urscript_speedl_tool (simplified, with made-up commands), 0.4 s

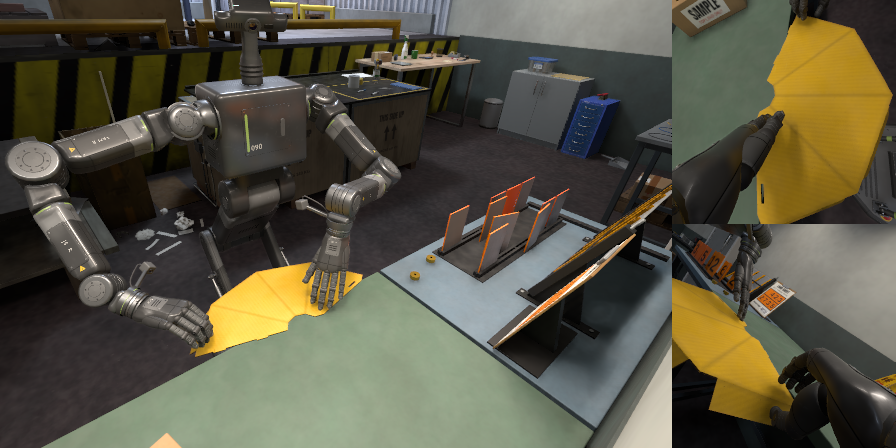R -285 653 561, 52 85 -11, 83 -53 -17, 33, tips 15 24 123, 21 72 125, 4 72 125, -12 73 122, -27 75 109. L -3 630 769, 1 91 42, 22 -42 88, 29, tips 55 -104 74, 27 -143 97, 4 -153 102, -18 -145 97, -40 -121 88. Base. Camera 1487, 2 53 85, 100 -3 0

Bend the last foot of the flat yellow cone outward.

right: speedl(in_tool([0.015, 0.036, 0.039, -0.15, -0.01, 0.00]), a=5)
right: rq_move(157)
right: set_thumb([0.002, -0.005, 0.000])
right: set_index([0.000, 0.000, 0.000])
right: set_middle([0.000, 0.000, 0.000])
right: set_ring([0.000, 0.000, 0.000])
right: set_little([0.000, 0.000, 0.000])
left: speedl(in_tool([0.000, 0.000, 0.000, 0.00, 0.00, 0.00]), a=5)
left: rq_move(218)
left: set_thumb([0.000, 0.000, 0.000])
left: set_index([0.000, 0.000, 0.000])
left: set_middle([-0.001, -0.003, 0.000])
left: set_ring([0.000, 0.000, 0.000])
left: set_little([0.001, 0.004, 0.003])
set_base([0.000, 0.000, 0.000])
